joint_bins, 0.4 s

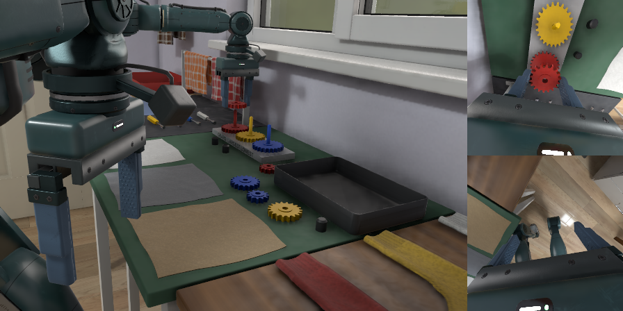R joints 89 39 -81 127 -86 97 -92, 334 -113 130, 0 0 -100, 0 -100 0, 110. L joints 70 100 -74 73 94 -88 -77, 277 688 101, 0 -1 -100, -77 -64 1, 57. Torso joints 266. Base. Camera 530 -422 327, -21 92 -32, 97 23 3

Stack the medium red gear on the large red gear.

128 128 128 128 128 128 128 255 127 128 126 127 129 130 127 105 128 128 128 128
